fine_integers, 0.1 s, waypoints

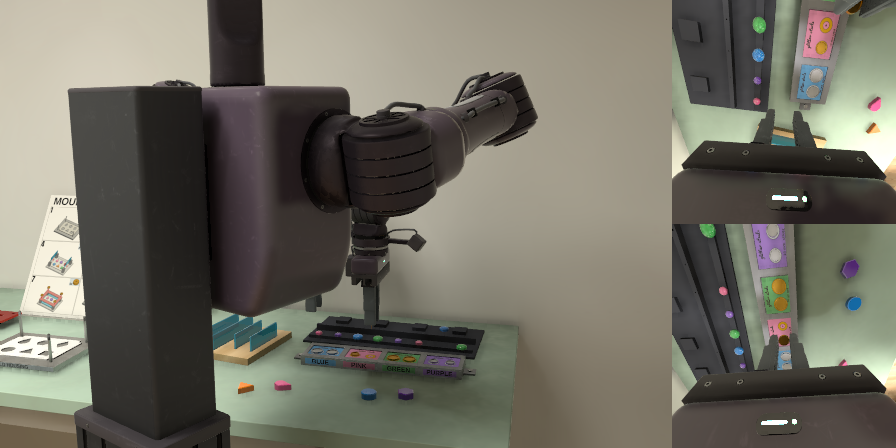R 418 53 96, 0 -1 -100, -92 -38 0, 16. L 419 195 96, 0 -1 -100, -92 -39 0, 26. Base. Camera -591 -675 497, 77 62 -18, 62 -78 -1
41775,5291,9641,26091,-17395,135,1571,41949,19526,9629,26123,-17329,116,2571,0,0,0

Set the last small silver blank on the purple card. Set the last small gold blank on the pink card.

41867,5764,9684,26064,-17616,66,1185,41885,19841,9667,26166,-17358,-34,2571,0,8,4
